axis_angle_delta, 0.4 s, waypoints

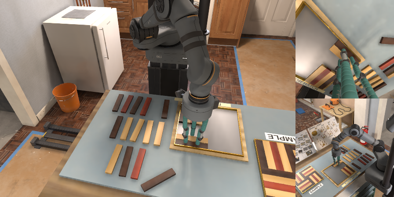R 528 159 41, -1 -1 -100, 100 -4 -1, 35. Base. Camera 1062 116 667, -75 -17 -64, -19 98 -4

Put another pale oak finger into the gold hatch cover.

position: 0.1 -0.1 -0.1; rotation: 0.14 -0.99 0.08 0.4; gripper: 4.7
base: 0.0 0.0 0.0
